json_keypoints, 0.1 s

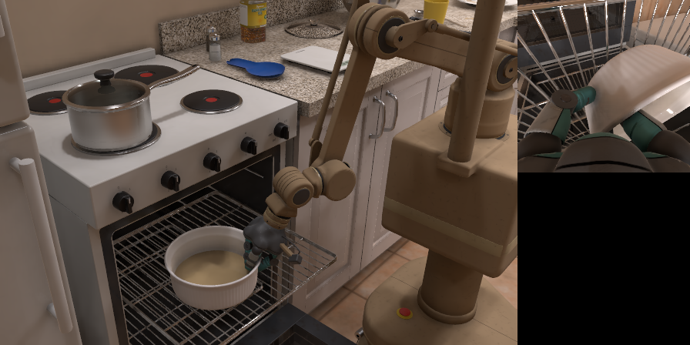R 263 584 617, 26 34 -90, 53 73 43, 5, tips 0 -22 120, 8 5 119, -6 3 118. Camera -439 1291 1414, 61 -63 -49, -72 -69 0
{"arm": {"points": [232.3, 542.9, 725.4, 256.4, 575.1, 611.7, 269.7, 593.3, 622.4], "thumb": [0.0, -22.5, 120.0], "index": [7.9, 4.6, 118.9], "middle": [-6.0, 3.5, 117.7]}}

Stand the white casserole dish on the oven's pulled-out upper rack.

{"arm": {"points": [228.4, 538.3, 721.7, 254.5, 573.3, 609.0, 269.1, 593.1, 622.0], "thumb": [0.0, 2.7, 100.5], "index": [-17.9, -10.3, 88.1], "middle": [17.3, -10.0, 88.5]}}
